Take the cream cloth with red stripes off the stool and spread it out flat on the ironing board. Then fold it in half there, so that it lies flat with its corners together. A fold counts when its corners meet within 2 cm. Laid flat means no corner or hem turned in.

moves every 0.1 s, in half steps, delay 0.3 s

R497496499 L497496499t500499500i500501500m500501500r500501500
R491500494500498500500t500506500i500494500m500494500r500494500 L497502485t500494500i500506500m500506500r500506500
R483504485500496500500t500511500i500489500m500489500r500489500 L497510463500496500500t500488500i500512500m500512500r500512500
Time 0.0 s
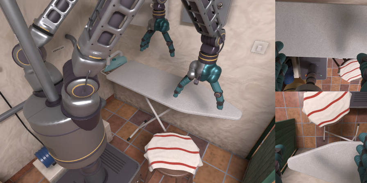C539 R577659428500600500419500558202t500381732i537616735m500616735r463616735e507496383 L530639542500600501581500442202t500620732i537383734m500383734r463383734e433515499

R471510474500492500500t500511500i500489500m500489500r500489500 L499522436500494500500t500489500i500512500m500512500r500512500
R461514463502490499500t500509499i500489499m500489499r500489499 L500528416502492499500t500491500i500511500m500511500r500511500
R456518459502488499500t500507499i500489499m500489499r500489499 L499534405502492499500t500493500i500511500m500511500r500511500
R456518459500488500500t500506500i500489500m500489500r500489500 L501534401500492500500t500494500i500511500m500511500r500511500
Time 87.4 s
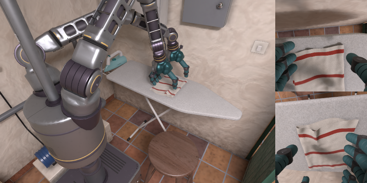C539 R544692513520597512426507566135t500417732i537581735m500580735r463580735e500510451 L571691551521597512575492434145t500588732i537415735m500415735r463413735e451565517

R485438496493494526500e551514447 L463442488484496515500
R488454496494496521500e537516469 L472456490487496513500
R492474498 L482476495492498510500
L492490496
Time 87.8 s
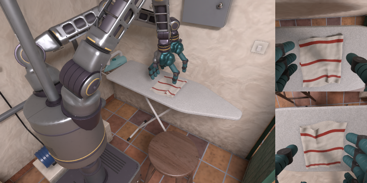C539 R541678512503600505421500562135t500417732i537581735m500580735r463580735e510509435 L564678549509600501578493437145t500588732i537415735m500415735r463414735e450564518

L495498496
hold
R499496498
R511504491502502496500 L500504500503502498500
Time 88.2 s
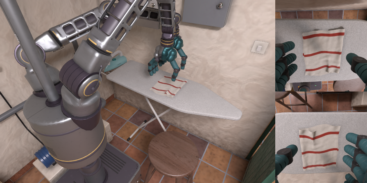C539 R540674511497600503421495561135t500417732i537581735m500580735r463580735e512510433 L561674548505600497579494439145t500588732i537415735m500415735r463414735e452566517

R525516483504502492500 L506516501506502494500
R543530474507504488500 L514530503506502491500
R557542467511504483500 L521538506509502489500
R564546462511506481500 L523544506513504487500
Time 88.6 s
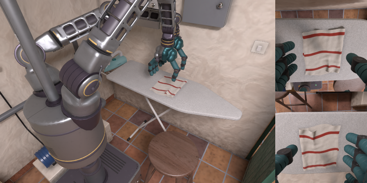C539 R542675510498600504421496562135t500417732i537581735m500580735r463580735e513510432 L562675548505600498578495438145t500588732i537415735m500415735r463414735e452566517

R566546459512506478500 L523544506513504484500
R564546460512506478500 L521544506513504484500
R563546461512504478500 L522544507512504485500
R558548464508504480500 L521546506510504486500
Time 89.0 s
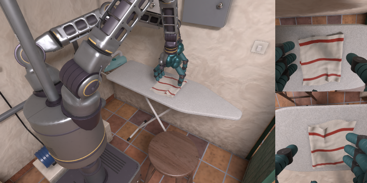C539 R555685504509599510423500564135t500417732i537581735m500580735r463580735e514511433 L567684550512599504576494436145t500588732i537415735m500415735r463414735e452567517

R549548472507504481500 L516546506511502488500
R528542481503504486500 L509542503
R512534490502502492500 L503536501504500495500
R502530496 L497532499
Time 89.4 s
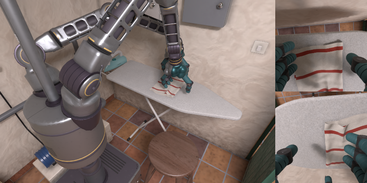C539 R568696497522596517426505567135t500417732i537581735m500580735r463580735e512515442 L572695551521597511574492433145t500588732i537415735m500415735r463414735e453569516

R499530498 L494528499e503532505
R497518502 L494518499
R497504499 L496506501
hold
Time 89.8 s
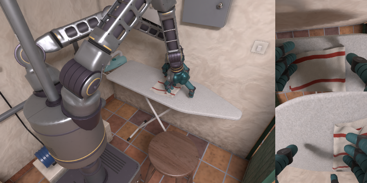C539 R572704495526595519427506568135t500417732i537580735m500580735r463580735e511520451 L574703552523596514574492433145t500588732i537415735m500415735r463414735e454573516

hold
R506500494
R513500491
R519500490i500498500
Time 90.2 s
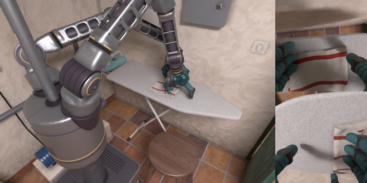C539 R572705495526595519427507568135t500417732i537581734m500580735r463580735e511521452 L574704552523596514574492433145t500588732i537415735m500415735r463414734e454574516

R521500488
R523500487i500495501
R519500490i500494501
R512500492i500494501
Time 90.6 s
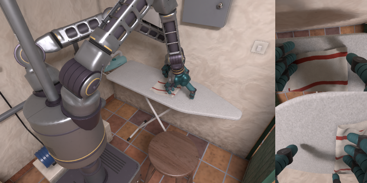C539 R574706494525595519427506568134t500417732i537584734m500580735r463580735e515521448 L574704552523596514574493433145t500588732i537415735m500415735r463414735e454574516

R504496495i500493501 L497496499
R499476498i500493501 L497476499
R494452502i500494501 L494450499
R474430512497498502500i500499500 L489428498496500501500
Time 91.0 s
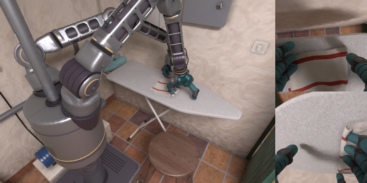C539 R578706492525595519427506568134t500417732i537583734m500580735r463580735e517522445 L574705552523596514574493433145t500588732i537415735m500415735r463414735e454574516

R452424522493498507500i500503500 L481424493492498506500
R432430535490496514500 L476434492491498511500
R416440544489494519500 L471442493487496513500
R411444547488494522500 L468450492486496514500
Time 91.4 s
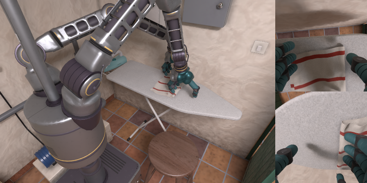C539 R575696494525595518426507567134t500417732i537577735m500580735r463580735e514514438 L573695552523597513574492433145t500588732i537415735m500415735r463414735e452566517

R409446548488494525500 L468448492486496514500
R409446548489494524500 L470448491486496514500
R415448542491496523500 L470450491487496516500
R429458535492496520500 L473462492490498514500
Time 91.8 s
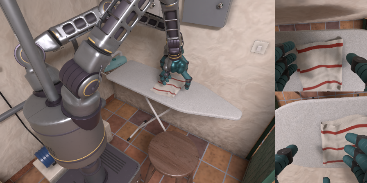C539 R558684502513599510423503564135t500417732i537580735m500580735r463580735e514510431 L567684550515599506576492436145t500588732i537415735m500415735r463414735e451564518

R449470524494496516500 L480472492492498510500
R473484513498498511500e508514509 L488486496
R488492503
L495498496
